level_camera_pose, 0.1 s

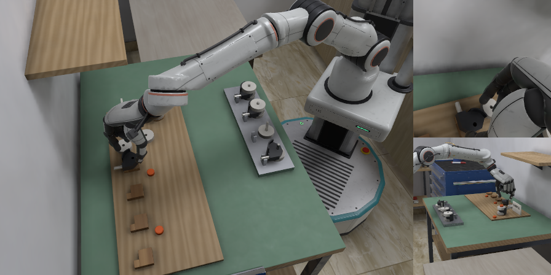R -229 753 583, -6 99 -10, -85 0 52, 35, tips 22 27 177, 22 106 178, 9 62 106, -14 57 94, -30 55 85. Base. Camera 827, -1 77 64, 100 1 0
R443688396494599490415500552035t500500500i500500500m500500500r500500500l500500500 B500500500

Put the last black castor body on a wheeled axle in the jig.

R443690396494599490413500549035
